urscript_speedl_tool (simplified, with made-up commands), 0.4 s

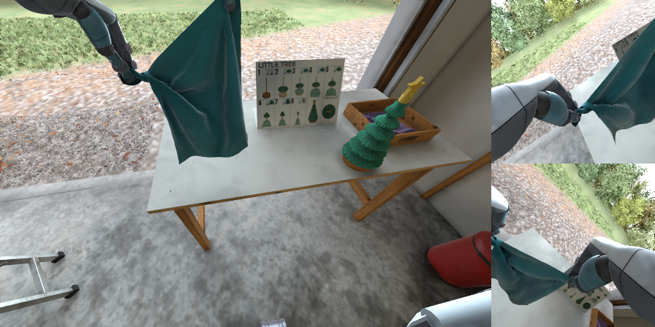R -37 49 462, 20 98 6, -27 0 96, 0, tips 19 51 154, 31 61 154, 5 64 154. L -284 172 422, 8 100 1, 7 1 -100, 0, tips 25 -52 154, 32 -66 155, 10 -59 154. Base. Head -10 50. Camera 564, 0 77 64, 100 0 0

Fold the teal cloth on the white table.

right: speedl(in_tool([0.068, 0.043, -0.073, -0.03, -0.43, -0.10]), a=5)
right: rq_move(255)
right: set_thumb([0.000, 0.000, 0.000])
right: set_index([0.000, 0.000, 0.000])
right: set_middle([0.000, 0.000, 0.000])
left: speedl(in_tool([0.031, -0.039, 0.090, 0.03, 0.68, -0.11]), a=5)
left: rq_move(255)
left: set_thumb([0.000, 0.000, 0.000])
left: set_index([0.000, 0.000, 0.000])
left: set_middle([0.000, 0.000, 0.000])
set_base([0.000, 0.000, 0.000])
set_head([0.00, 0.00])
